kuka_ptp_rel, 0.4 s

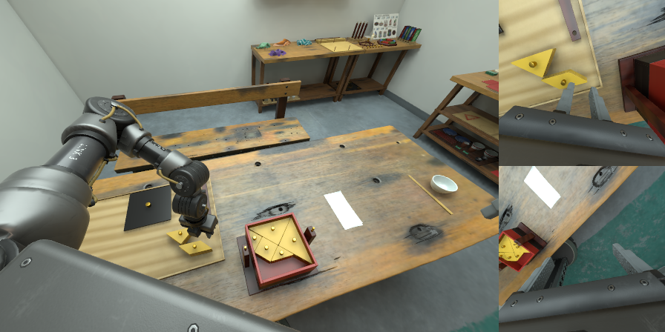R joints -25 132 20 113 -63 29 137, 433 -461 1209, 0 0 -100, 0 -100 0, 110. L joints 84 35 -126 129 -61 -28 -1, 333 251 894, 0 0 -100, 1 -100 0, 28. Torso joints 854. Base. Head 16 48. Camera 126 22 1548, 64 18 -74, 27 -96 0

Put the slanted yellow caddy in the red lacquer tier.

R: PTP_REL {A1 -0.12, A2 0.05, A3 -0.02, A4 -0.25, A5 0.02, A6 0.09, A7 -0.17}
L: PTP_REL {A1 -6.54, A2 8.09, A3 1.13, A4 -0.86, A5 2.06, A6 -5.16, A7 -4.58}
